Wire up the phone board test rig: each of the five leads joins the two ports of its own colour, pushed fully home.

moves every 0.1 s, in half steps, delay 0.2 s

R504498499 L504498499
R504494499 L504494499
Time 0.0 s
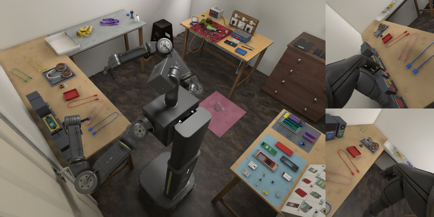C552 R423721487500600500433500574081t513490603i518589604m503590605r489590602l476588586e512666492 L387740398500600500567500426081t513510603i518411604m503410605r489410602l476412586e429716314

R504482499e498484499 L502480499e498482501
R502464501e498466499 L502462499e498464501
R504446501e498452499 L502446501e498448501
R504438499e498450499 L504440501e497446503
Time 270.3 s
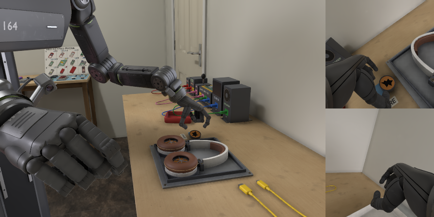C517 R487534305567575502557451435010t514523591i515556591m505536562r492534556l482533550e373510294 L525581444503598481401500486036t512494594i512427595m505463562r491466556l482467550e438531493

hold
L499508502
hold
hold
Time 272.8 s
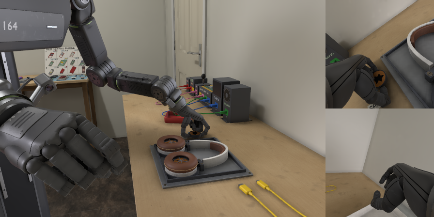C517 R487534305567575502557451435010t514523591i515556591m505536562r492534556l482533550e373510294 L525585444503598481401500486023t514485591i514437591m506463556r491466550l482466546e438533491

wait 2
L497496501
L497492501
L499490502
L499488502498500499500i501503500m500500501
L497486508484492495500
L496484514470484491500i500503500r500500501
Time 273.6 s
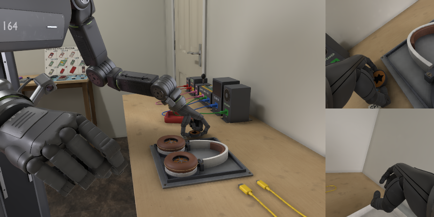C517 R487534305567575502557451435010t514523591i515556591m505536562r492534556l482533550e373510294 L525584444503598481401500486023t514485591i514437591m505463556r491466550l482466546e438532491

L494488513472486492500
hold
L499498502496498500500
hold
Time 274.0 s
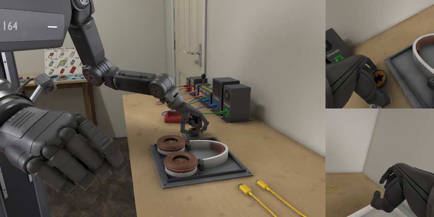C517 R487534305567575502557451435010t514523591i515556591m505536562r492534556l482533550e373510294 L524582445508594468402502479023t514485591i513437592m505463557r492466551l482466546e433532492

hold
hold
hold
L496500510500494500500
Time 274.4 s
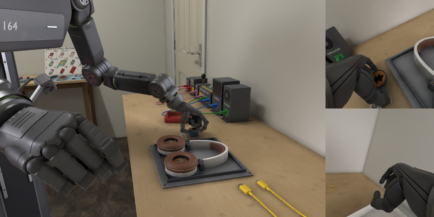C517 R487534305567575502557451435010t514523591i515556591m505536562r492534556l482533550e373510294 L525582445508594467402501478023t514485591i513437592m505463557r492466551l482466546e433532492

L494500517500488500500
L493504522500486500500
L494506520500490500500
L496510514500494500500
L496510510
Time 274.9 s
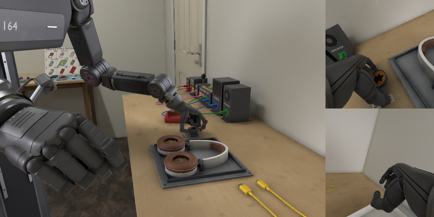C517 R487534305567575502557451435010t514523591i515556591m505536562r492534556l482533550e373510294 L524582448510594468404501472023t514485591i513437592m505463557r492466551l482466546e431532491

L498510503
L499508502
L499506502
L499506502
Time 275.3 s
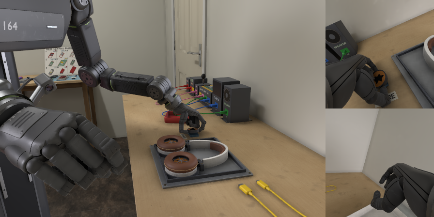C517 R487534305567575502557451435010t514523591i515556591m505536562r492534556l482533550e373510294 L524584449511594468404501470023t514485591i513437592m505463557r492466551l482466546e430533491

hold
hold
Li501504499
Lr500500499
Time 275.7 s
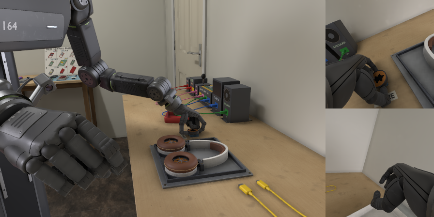C517 R487534305567575502557451435010t514523591i515556591m505536562r492534556l482533550e373510294 L524585449511594468404501470023t514485591i513437592m505463557r492466551l482466546e430533491

Lt499497499i501505499m500500499r500499499
Li500504499l500500499
L497502501t500499500i500501500m500501500r500500501l500500499
L497500501t500501500i500499500m500500501l500500501
Lt500502500i500498500l500500501
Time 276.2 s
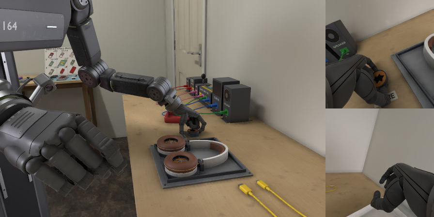C517 R487534305567575502557451435010t514523591i515556591m505536562r492534556l482533550e373510294 L524585449511594468404501470023t514486591i513437592m505462556r492465550l482466545e430533491

Lt499502500i500498500
Lt499503500i500498500
Lt499505501i499494500
L499500502t500506503i499494502m500500502r500500502l500500501
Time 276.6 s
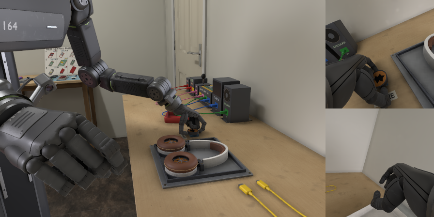C517 R487534305567575502557451435010t514523591i515556591m505536562r492534556l482533550e373510294 L524585449511594468404501470027t513488591i513435592m505462557r492465551l482466546e430533491

Lt500503502m500500503
Li500498501m500500503l500500501
Lm500500504r500500502l500500501
Lm500500504l500500501
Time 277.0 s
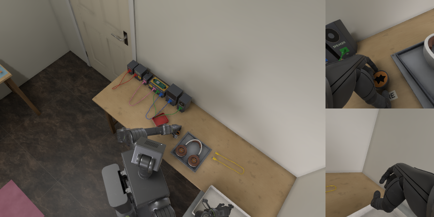C562 R625874290550575544586451486010t514523591i515556591m505536562r492534556l482533550e544849209 L562924425529594482445501416035t513493593i512428594m505462559r492465553l481466547e463872397

Lm500500505l500500501
Lm499501505r500501501l501501502
Ll501501502
hold
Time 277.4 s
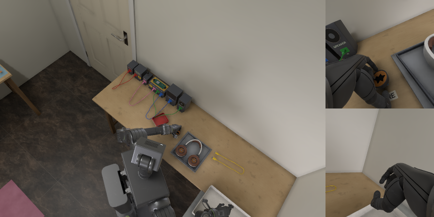C562 R625874290550575544586451486010t514523591i515556591m505536562r492534556l482533550e544849209 L562924425529594483445501416035t513493593i513428594m505464562r492466555l482467548e463872397

hold
L500500500
L500494500e497496509
L500484500
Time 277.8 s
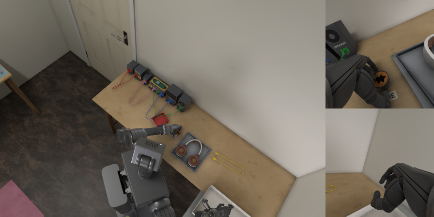C562 R625874290550575544586451486010t514523591i515556591m505536562r492534556l482533550e544849209 L562924425529594483445501416034t513493593i513428594m505464563r492466555l482467550e463872397

L497476499
L493464492m501499498
L489452485m501500497
L489432478503502497500
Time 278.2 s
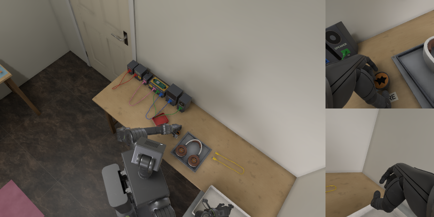C562 R625874290550575544586451486010t514523591i515556591m505536562r492534556l482533550e544849209 L561921425529594482445501416035t513493593i513428594m505464566r492466555l482467550e462871399

L494414475504502492500m500500499
L507396475510506484500
L520386477515510476500
L532382483521514468500e494494508
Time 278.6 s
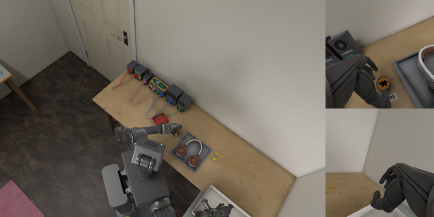C562 R625874290550575544586451486010t514523591i515556591m505536562r492534556l482533550e544849209 L560908421531594484445504417035t513493593i513428594m505464563r492466555l482467550e458870399

L544384486526516462500e503496510
L556392490527516460500
L563402494526518458500
L563424494521516462500
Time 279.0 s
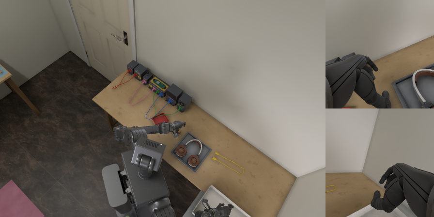C562 R625874290550575544586451486010t514523591i515556591m505536562r492534556l482533550e544849209 L568885418550586494441529425035t513493593i513428594m505463563r492466555l482467550e458869400

L556446492517512469500
L538470494510506480500
hold
hold
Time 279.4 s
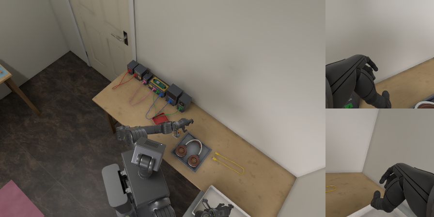C562 R625874290550575544586451486010t514523591i515556591m505536562r492534556l482533550e544849209 L579874417565576499443549434035t513493593i513428594m505463563r492466555l482467550e464872400

hold
hold
hold
hold
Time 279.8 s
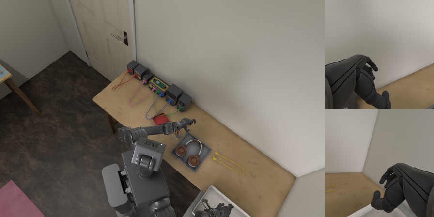C562 R625874290550575544586451486010t514523591i515556591m505536562r492534556l482533550e544849209 L580874417566575499443550434035t513493593i513428594m505463563r492466555l482467550e465872399

L498500501
L496500501
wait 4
B501499506
B503498518
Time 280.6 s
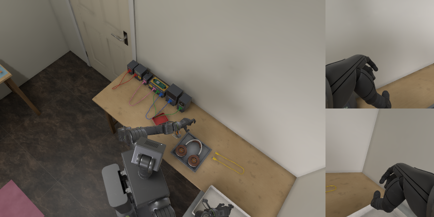C562 R625874290550575544586451486010t514523591i515556591m505536562r492534556l482533550e544849209 L580874417566575499443550434035t513493593i513428594m505463563r492466555l482467550e464872399

B505497531
B507497542
B509496552
B510495561
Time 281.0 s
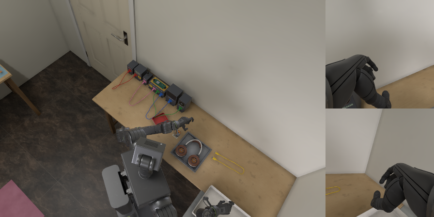C562 R628874299547575547587451492010t514523591i515556591m505536562r492534556l482533550e555849214 L575874422566575504448550431035t513493593i513428594m505463563r492466555l482467550e460872397

B511494568
B513493574
B513493577
B513494577
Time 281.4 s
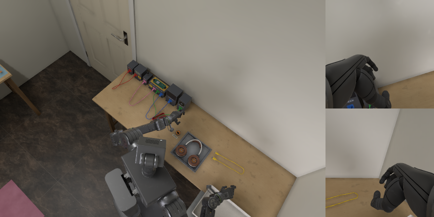C562 R634874329536575556586451511010t514523591i515556591m505536562r492534556l482533550e578849228 L555874438564575518464550421035t513493593i513428594m505463563r492466555l482467550e449872389

B513494575
B513494572
B511494567
B510495559
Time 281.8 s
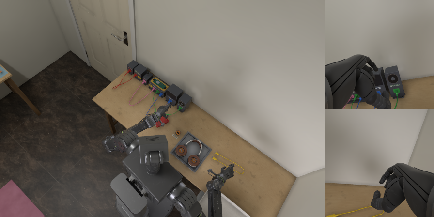C562 R633874360522575563582451530010t514523591i515556591m505536562r492534556l482533550e601849250 L531874449558575532482550415035t513493593i513428594m505463563r492466555l482467550e439872377

B508495550
B506496539
B504498527
B503499515
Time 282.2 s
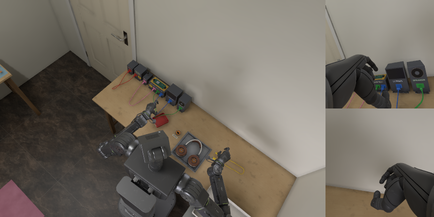C562 R628874380513575565577451541010t514523591i515556591m505536562r492534556l482533550e614849267 L515874453553575540495550413035t513493593i513428594m505463563r492466555l482467550e434872368

hold
hold
hold
hold
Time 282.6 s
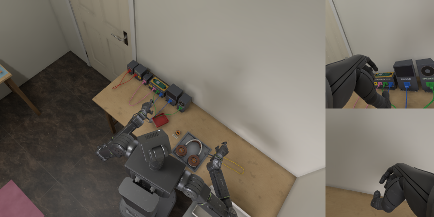C562 R627874385510575566575451544010t514523591i515556591m505536562r492534556l482533550e616849271 L511874454552575542498550413035t513493593i513428594m505463563r492466555l482467550e433872366

hold
hold
E491500
E467500
E435500
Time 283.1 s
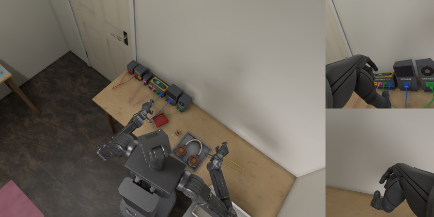C562 R627874385510575566575451544010t514523591i515556591m505536562r492534556l482533550e616849271 L511874454552575542498550413035t513493593i513428594m505463563r492466555l482467550e433872366

E405500
E388500
E391500
E414500
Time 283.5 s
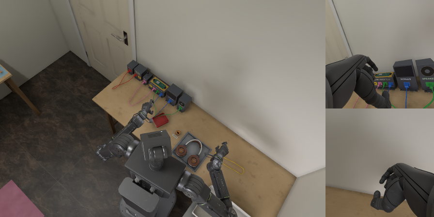C562 R627874385510575566575451544010t514523591i515556591m505536562r492534556l482533550e616849271 L511874454552575542498550413035t513493593i513428594m505463563r492466555l482467550e433872366

E448500
hold
hold
hold
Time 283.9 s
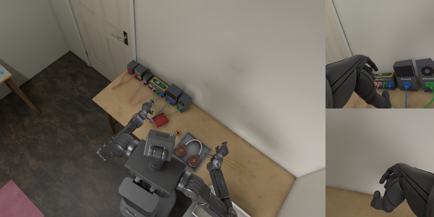C562 R627874385510575566575451544010t514523591i515556591m505536562r492534556l482533550e616849271 L511874454552575542498550413035t513493593i513428594m505463563r492466555l482467550e433872366

hold
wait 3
R499506498496500501500
R503522495488498501500e502498501
R507544490478494504500e502498501
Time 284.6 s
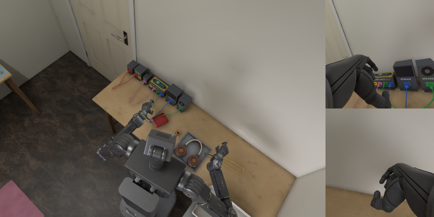C562 R627874385510575565575451544010t514523591i515556591m505536562r492534556l482533550e616849271 L511874454552575542498550413035t513493593i513428594m505463563r492466555l482467550e433872366

R510564483467490507500e504496501
R512580476460484511500e507494502
R510590470455480517500e509490504
R509592464454474521500e512488505
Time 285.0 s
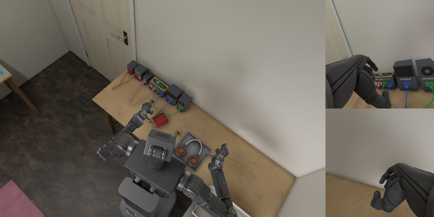C562 R628885382504586551574463556010t514523591i515556591m505536562r492534556l482533550e616849271 L511874454552575542498550413035t513493593i513428594m505463563r492466555l482467550e433872366

R508586460457472524500e512486507
R505576459462468527500e514486506
R506560463473468528500e514486506
R508544469483470530500e514488506
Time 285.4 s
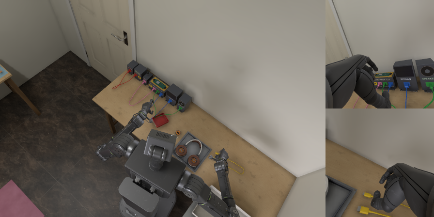C562 R629903374482596523564494577010t514523591i515556591m505536562r492534556l482533550e618847272 L511874454552575542498550413035t513493593i513428594m505463563r492466555l482467550e433872366

R512526476493474529500e512488505
R518512483503478526500e512488505
R524500489510484522500e510488506
R528494494515488517500e507490504
